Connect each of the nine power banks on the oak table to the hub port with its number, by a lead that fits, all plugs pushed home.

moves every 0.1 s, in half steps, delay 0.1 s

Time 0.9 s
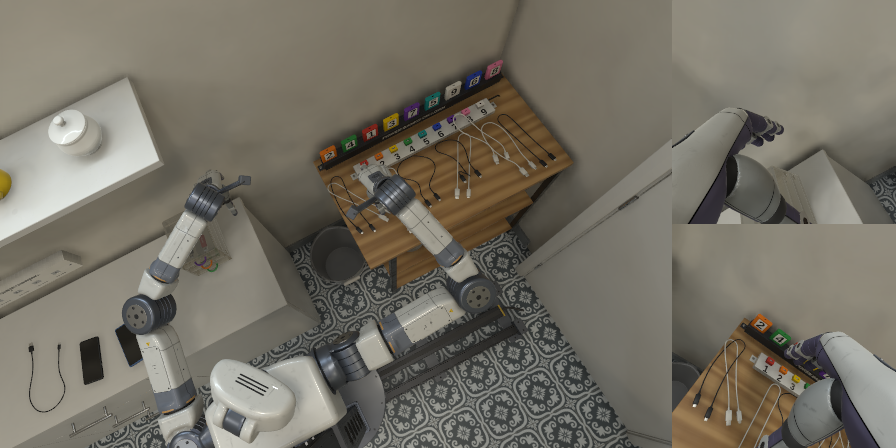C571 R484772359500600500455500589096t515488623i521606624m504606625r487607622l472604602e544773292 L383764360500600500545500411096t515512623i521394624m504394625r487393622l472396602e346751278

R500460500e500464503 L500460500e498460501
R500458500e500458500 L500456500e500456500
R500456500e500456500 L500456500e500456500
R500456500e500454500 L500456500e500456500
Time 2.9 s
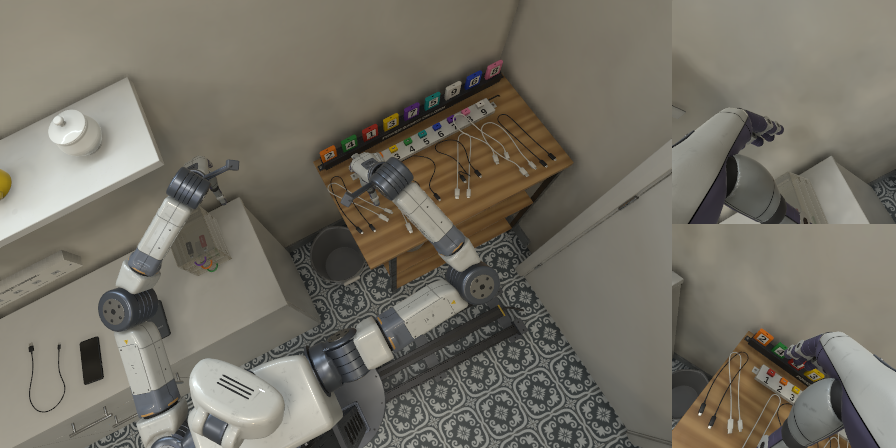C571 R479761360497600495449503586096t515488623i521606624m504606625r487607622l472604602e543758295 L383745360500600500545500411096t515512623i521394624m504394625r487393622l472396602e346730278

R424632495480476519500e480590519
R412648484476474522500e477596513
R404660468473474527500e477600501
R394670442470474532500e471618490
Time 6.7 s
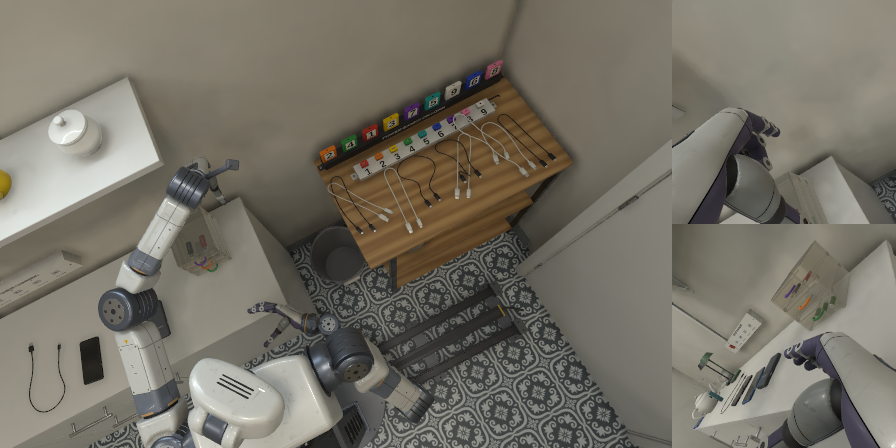C571 R391832275412498452452498588096t515488623i521606624m504606625r487607622l472604602e507830224 L383745360500600500545500411072t515512623i515395624m506457575r490460567l478461561e346730278

L502510499496506495500l501500499
L500516497494510492500
L501522494493512488500
L502526493491516486500e480532504
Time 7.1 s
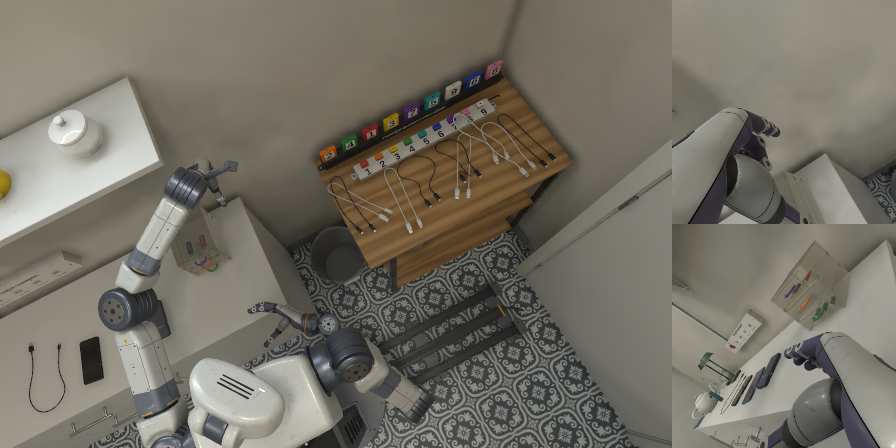C571 R391832275412498452452498588096t515488623i521606624m504606625r487607622l472604602e507830224 L383747359503600497541496409072t515512623i515395624m506457574r490460566l479461560e345731278

L502528493492520484500e477542506
L500532490492522481500e475550507
L498534488491524476500e471554503
L496536485491526474500e470562501
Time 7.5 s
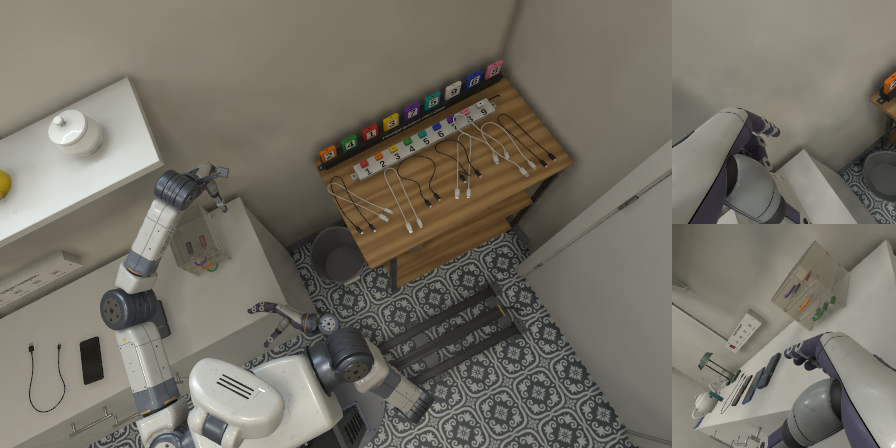C571 R391832275412498452452499588096t515488623i521606624m504606625r487607622l472604602e507829224 L384753357514598490527486405072t515512623i515395624m506457574r490460566l479461560e340739279

L490534482493528472500e463564496
L485534481496530470500e464574493
L478534479499532467500e463580489
L469534478502530465500e465586485
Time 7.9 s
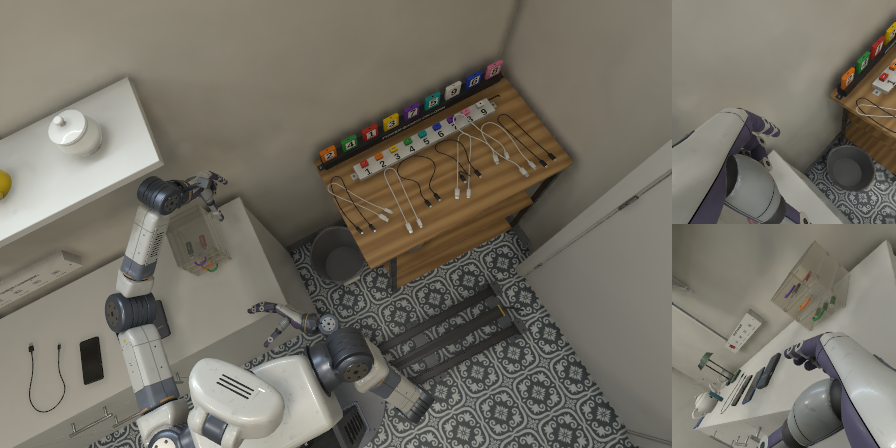C571 R391832275412498452452499588096t515488623i521606624m504606625r487607622l472604602e507829224 L383759353530593482505479402072t515512623i515395624m506457574r490460566l479461560e333751278

L460534476504528463500e463590476
L450536471508526462500e462596469
L441536468514524463500e463598461
R500500500 L427536464519520464500e465604451
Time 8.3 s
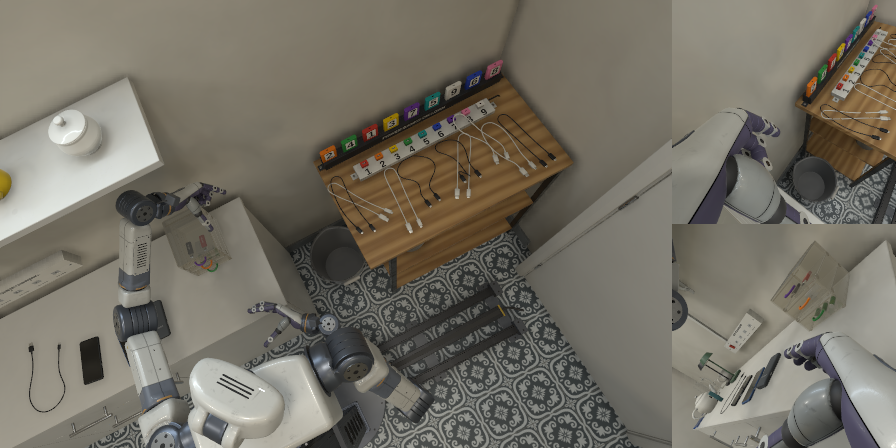C571 R391832275412498452452499588096t515488623i521606624m504606625r487607622l472604602e507830224 L375766348549585478482485403072t515512623i515395624m506457574r490460566l479461560e326769274

L414540461524516463500e469606443
L404544455528512464500e471606433
L396548448532508469500e476604424
L388552439534502475500e480600416
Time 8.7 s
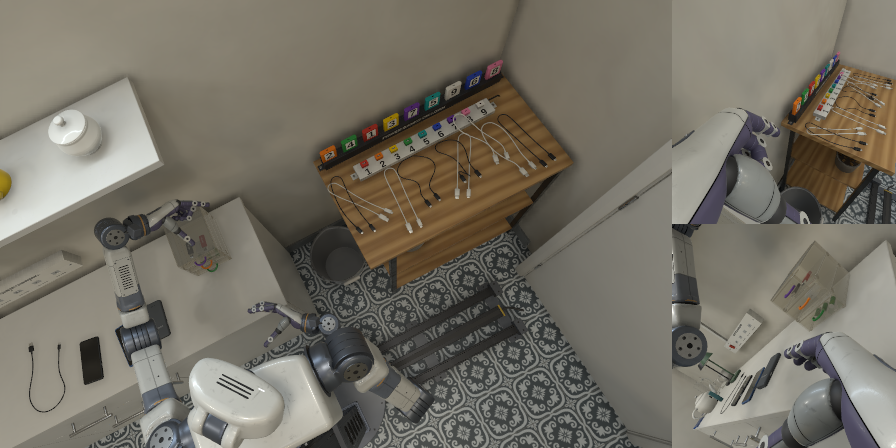C571 R391832275412498452452499588096t515488623i521606624m504606625r487607622l472604602e507829224 L358773340566574486471508405072t515512623i515395624m506457574r490460566l479461560e319790263

L382556428535496479500e481596404
L379556418536490484500e485588396
L376558408536486491500e490580387
L377558397537482498500e494570381
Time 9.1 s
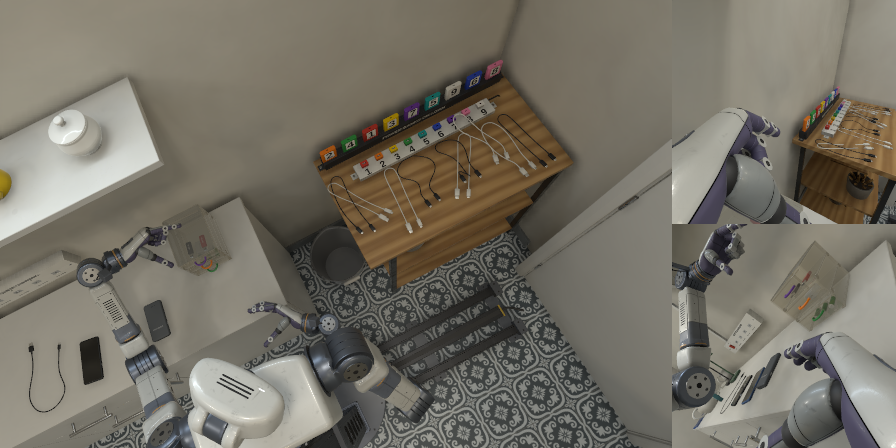C571 R391832275412498452452499588096t515488623i521606624m504606625r487607622l472604602e507830224 L335784327576565506477535409072t515512623i515395624m506457574r490460566l479461560e315809245

L382552387536480507500
L387548378535478515500
L396538373533478522500
L410530367530478527500e505526370
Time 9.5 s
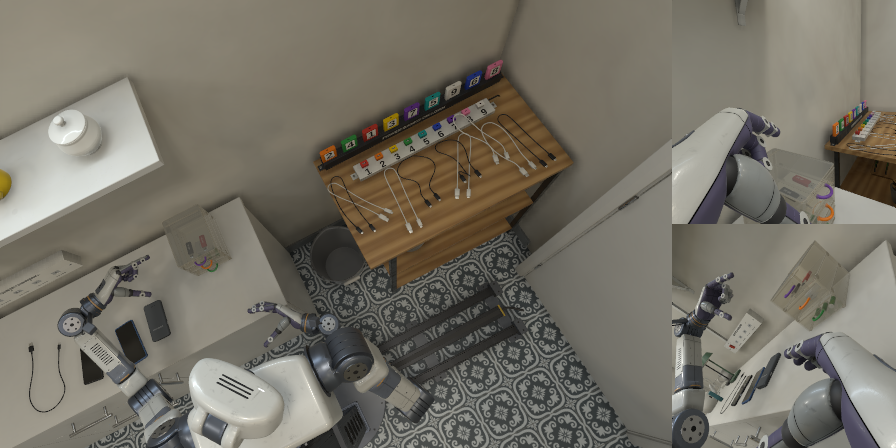C571 R391832275412498452452499588096t515488623i521606624m504606625r487607622l472604602e507829224 L312794305569564533487556418072t515512623i515395624m506457574r490460566l479461560e315821220

L423520364525480531500e505512367
L442510366521486532500e507502373
L459506371515490534500e510494383
L473510375507494531500e515490389
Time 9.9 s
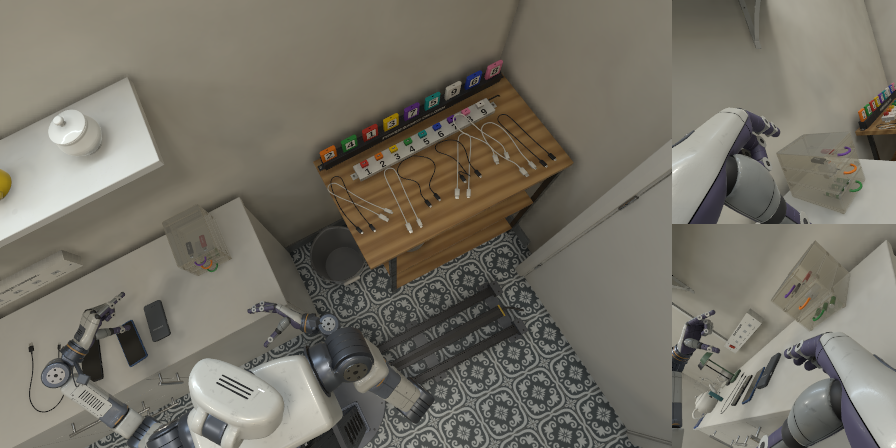C571 R391832275413498452452498588096t515488623i521606624m504606625r487607622l472604602e507829224 L297798280549569553484567427072t515512623i515395624m506457574r490460566l479461560e316825195

L483522377496494521500e525488397
L489538380484496508500e533490408
L495552377473494499500e539492414
L498556375468494492500e542490419
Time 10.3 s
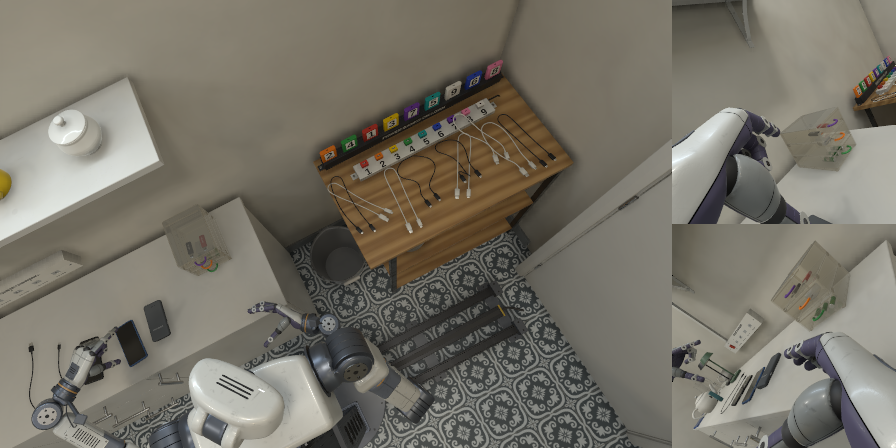C571 R391832275412498452452498588096t515488623i521606624m504606625r487607622l472604602e507829224 L293803255537577552479561424072t515512623i515395624m506457574r490460566l479461560e321823174

L504552375467492491500e543486423
L508542377466492489500e543480426
L511534380467492491500e541476430
L513524386468494492500e536472437
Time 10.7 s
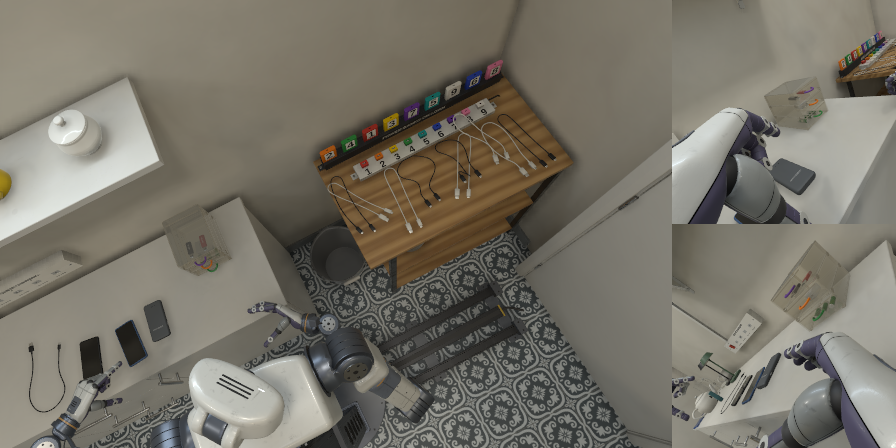C571 R391832275412498452452498588096t515488623i521606624m504606625r487607622l472604602e507829224 L293812230539585537487544411072t515512623i515395624m506457574r490460566l479461560e330821158

L514518391468494492500e534470441
L517510398471494493500e533468445
L518504405472494494500e529468450
L517500414473494496500e526468456
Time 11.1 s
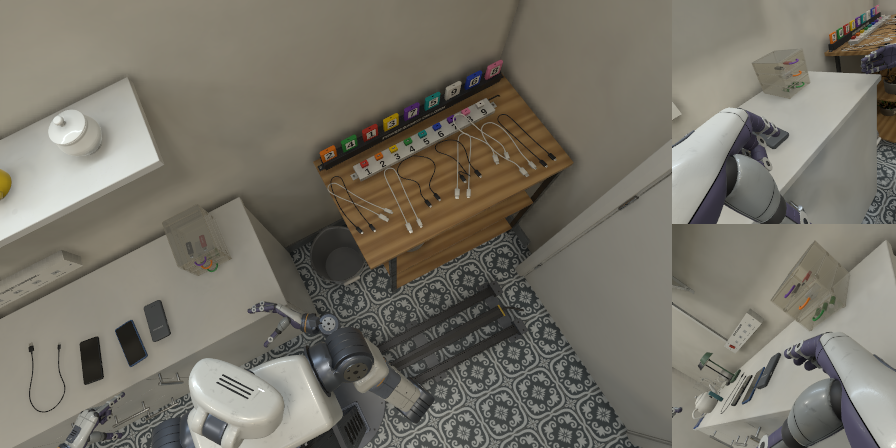C571 R391832275412498452452499588096t515488623i521606624m504606625r487607622l472604602e507829224 L296815208541589521493526404072t515512623i515395624m506457574r490460566l479461560e337815146

L515496423475496495500e522468461
L514492432478496495500e519468466
L514490442482496497500e517470470
L512490449483498498500
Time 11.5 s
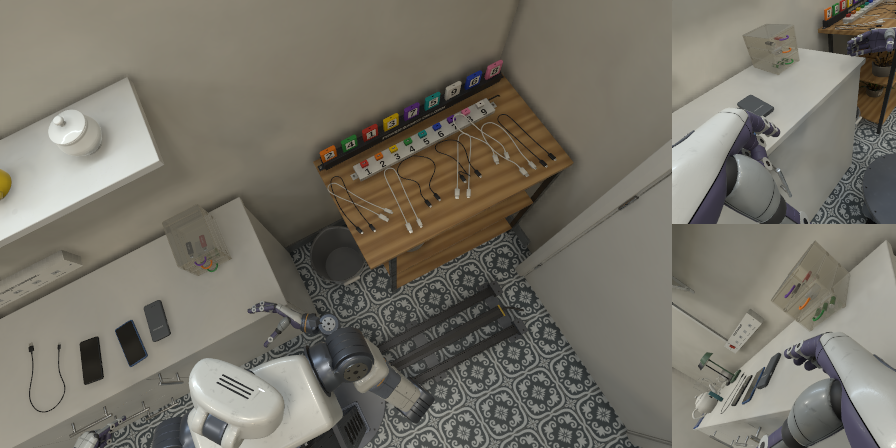C571 R391832275412498452452499588096t515488623i521606624m504606625r487607622l472604602e507829224 L299814193543590508497511401072t515512623i515395624m506457574r490460566l479461560e342809138

L511490457486498499500
L509492467487498497500
L507494477490498498500
L503496485
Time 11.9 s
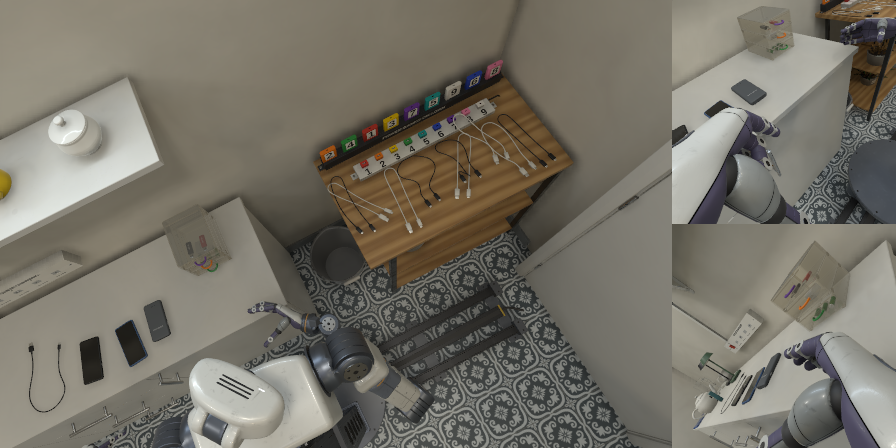C571 R391832275412498452452498588096t515488623i521606624m504606625r487607622l472604602e507829224 L302812184544590501498502400072t515512623i515395624m506457574r490460566l479461560e345805134

hold
L502500496
hold
L500500500
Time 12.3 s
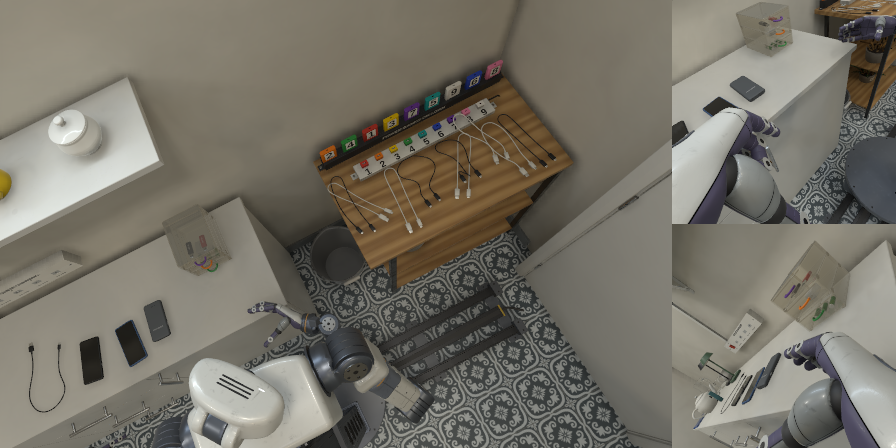C571 R391832275412498452452498588096t515488623i521606624m504606625r487607622l472604602e507829224 L302812183544590500498500400072t515512623i515395624m506457574r490460566l479461560e345804133

hold
Lt500499501i500502501
L500508500t500488501i500517499e505488491
L500522500e513478481
L502526499t500486501i500514496e513478481
Li501513483
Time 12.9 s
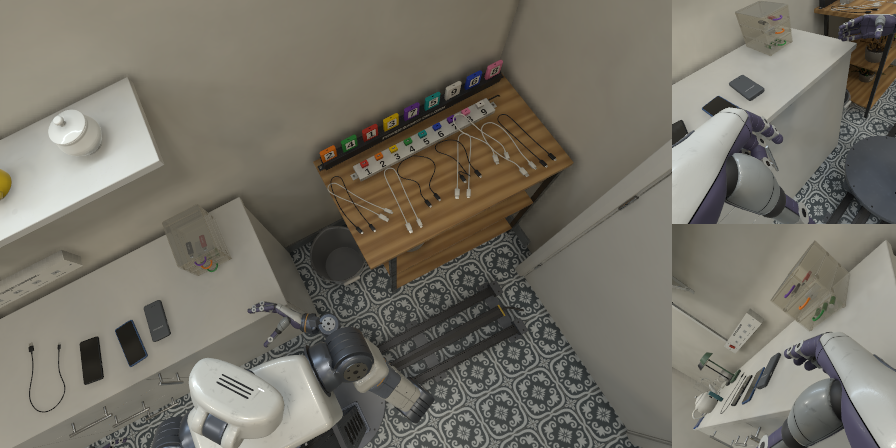C571 R391832275412498452452499588096t515488623i521606624m504606625r487607622l472604602e507829224 L302814183544590500498500400057t515504625i515409624m506457574r490460566l479461560e346802132

L500504500t500497498i501511485
Lt500495493i501510488
Lt500490486i501509497
Lt500489484i501512500
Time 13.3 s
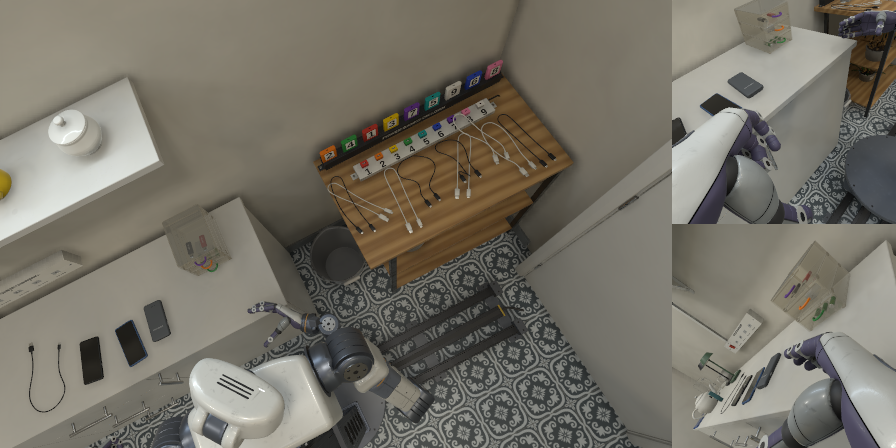C571 R391832275412498452452498588096t515488623i521606624m504606625r487607622l472604602e507830224 L302816183544590500498500400041t515496624i516423609m506457574r490460566l479461560e347801130

Lt501489487i501505500 B500497498
Lt501490494i501505500 B500492493
R501500502 Lt501490498 B500486488
Li500503499 B500479483
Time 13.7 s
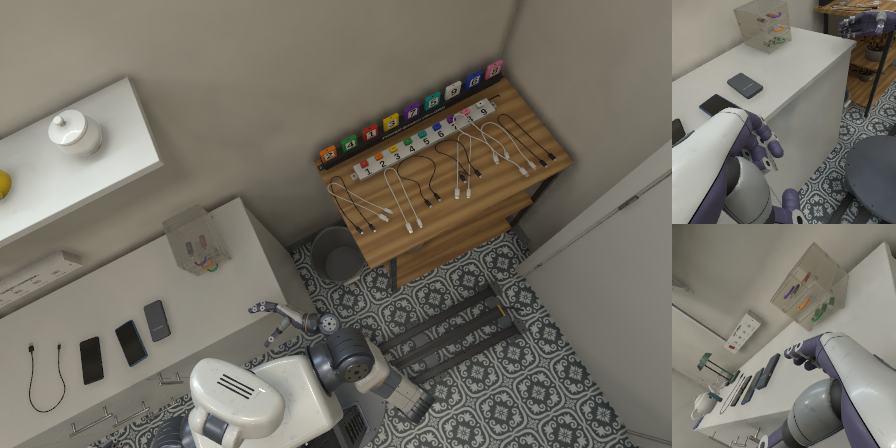C571 R392832275412498452452498588096t515488623i521606624m504606625r487607622l472604602e509830224 L302816184544590499498501400021t516481607i517433608m506457574r490460566l479461560e348801132

Lt501490496i502512494m500500498r500500498l500500498 B500473478
Lt501498500i500501500m500499500r500500501l499500500 B501467472
Lt501499500r500500501l500500501 B502461467
Lt500501501i499497502m500500501r500500501l500500501 B503455463
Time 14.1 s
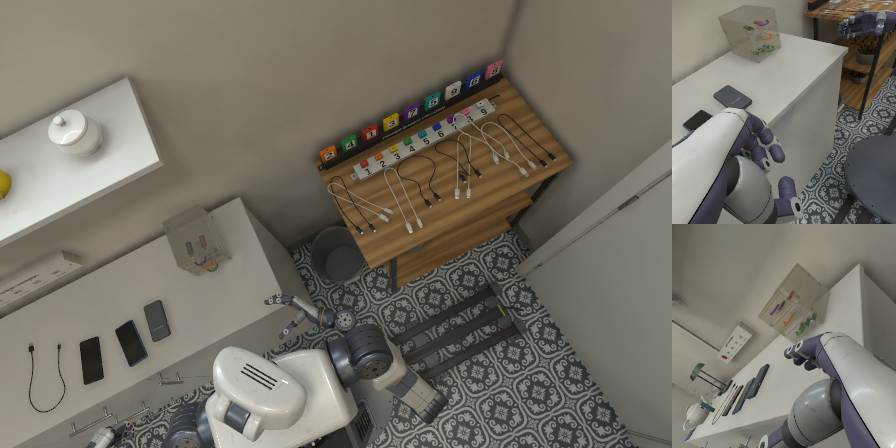C571 R406832282409498458458498591096t515488623i521606624m504606625r487607622l472604602e519830224 L311816197544590497491501400007t517471605i519441605m506457573r490460565l479461559e353801142

Lt500499500i499497501m500500501 B505450460
Lt500499500 B507445456
B509440452
B511436449
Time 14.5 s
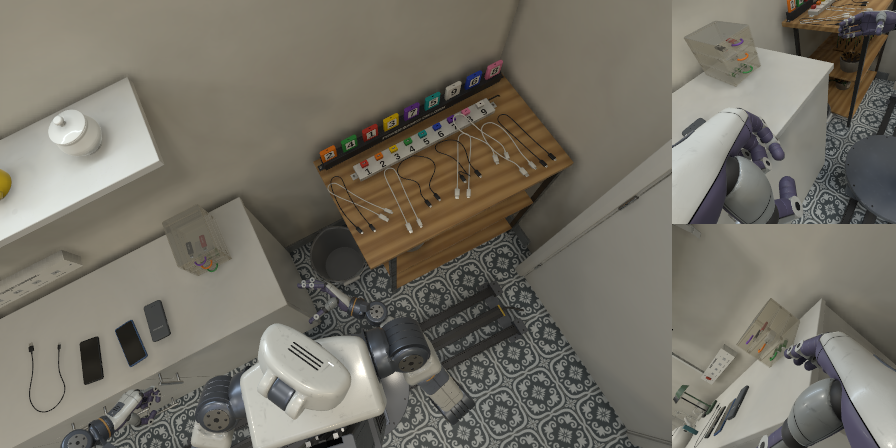C571 R432832295405498469469498595096t515488623i521606624m504606625r487607622l472604602e537830224 L328816221543590492480500402010t517471606i518436608m506456574r490460566l479461560e363801161

B515434447
B518432446
B521430444
B525430443
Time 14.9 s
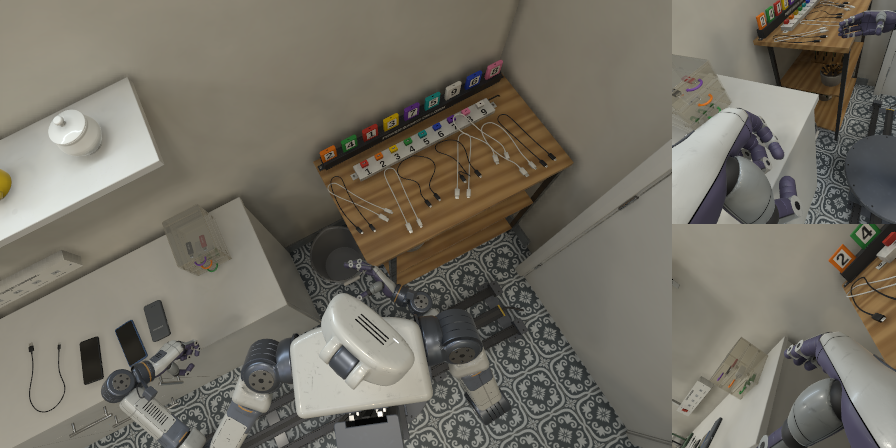C571 R469832310401498484484499599096t515488623i521606624m504606625r487607622l472604602e561830224 L354816253541590485465500406010t518471606i517435608m506456574r490460566l479461560e379801189

B528429441
B531431442
B534434443
B535436444
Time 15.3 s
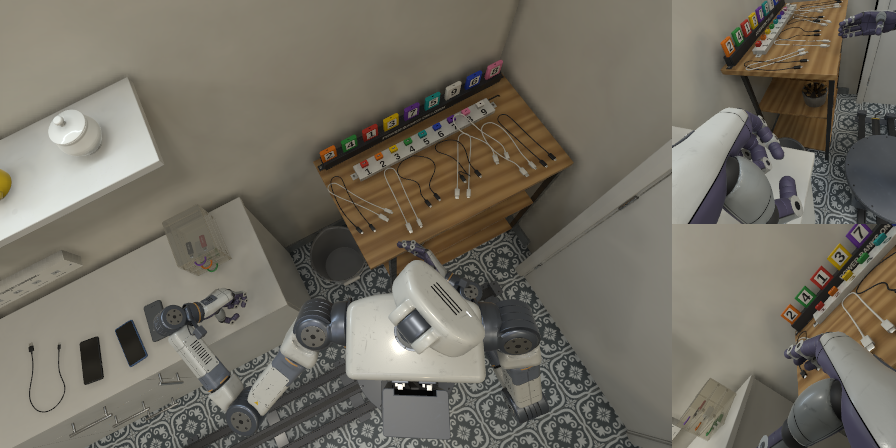C571 R509832326400498500501499600096t515488623i521606624m504606625r487607622l472604602e586830225 L387816289538590478450500414010t518471606i517435608m506456574r490460566l479461560e400801221

L497502500500500500500 B536439445
B538444448
B538449450
B537453452
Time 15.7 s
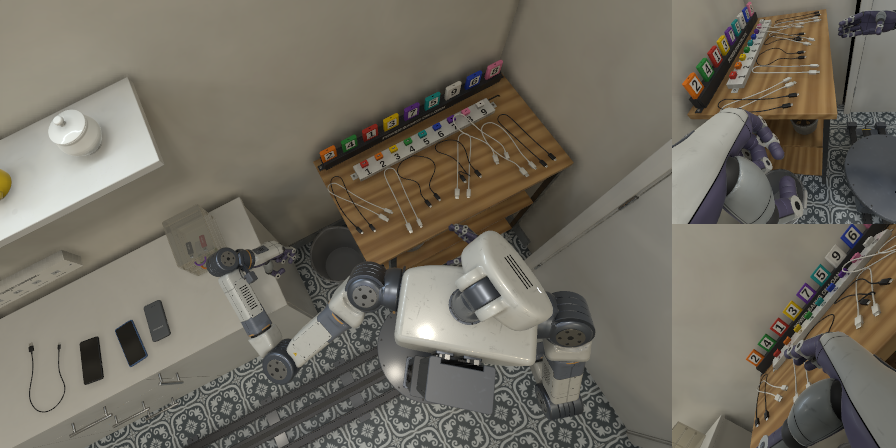C571 R548832338401498516516498599096t515488623i521606624m504606625r487607622l472604602e607830226 L421816322534590472436500423010t518471606i517435608m506456574r490460566l479461560e423801253

B535458456
B534463460
B531468464
B527473468
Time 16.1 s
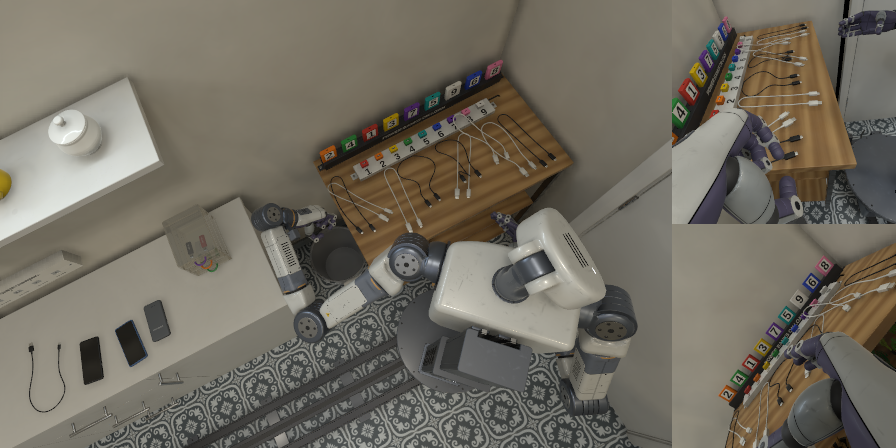C571 R578832347404498529529499596096t515488623i521606624m504606625r487607622l472604602e622830228 L450816347530590468427500432010t518471606i517435608m506456574r490460566l479461560e444801278

B524478473
L497500497 B520483478
B515487483
B510491488
